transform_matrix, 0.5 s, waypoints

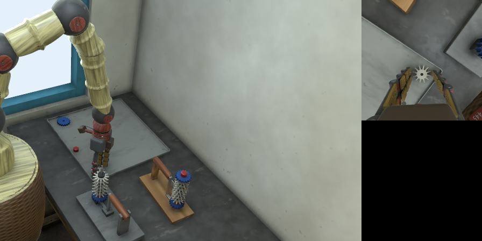R 434 -4 28, -1 0 -100, -77 -63 1, 61. Base. Camera -174 -1085 1295, 53 58 -62, 81 -56 17
matrix: 0.633 -0.774 -0.009 0.434 -0.774 -0.633 -0.004 -0.004 -0.003 0.009 -1.000 0.028; gripper: 0.061
base: 0.000 0.000 0.000

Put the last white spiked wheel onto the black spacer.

matrix: 0.630 -0.777 -0.006 0.433 -0.777 -0.630 -0.004 -0.004 -0.001 0.007 -1.000 0.024; gripper: 0.021
